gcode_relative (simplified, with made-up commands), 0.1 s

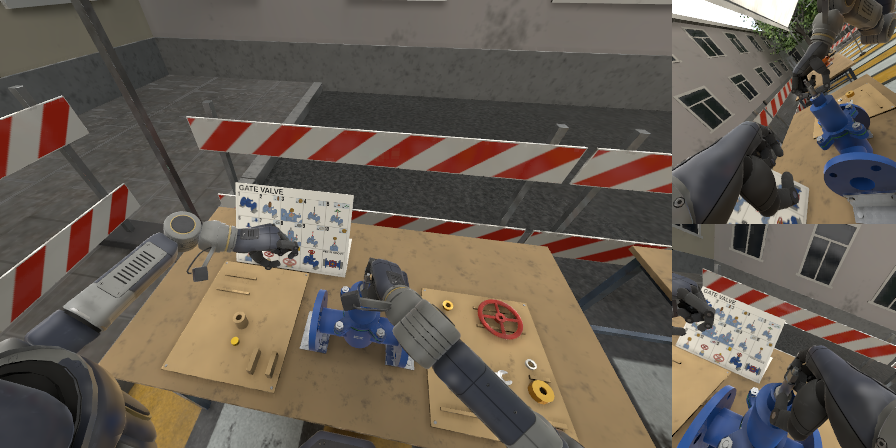R 432 2 1006, 23 34 -91, 97 -1 24, 9, tips 18 30 104, 18 65 108, 6 43 74, -10 40 66, -22 39 60. L 477 202 998, 17 -42 -89, -33 83 -45, 13, tips 18 -27 107, 17 -67 107, 6 -43 74, -10 -40 66, -22 -39 59. Base. Camera 110 15 1516, 70 12 -70, 17 -99 0

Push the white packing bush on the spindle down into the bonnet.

T1 G91 G1 X0.0 Y0.0 Z0.0 A0.0 B0.0 C0.0 S10.3
T1 M100 (thumb) 0.2 -0.8 0.9
T2 G91 G1 X0.0 Y0.0 Z0.0 A0.0 B0.0 C0.0 S13.4
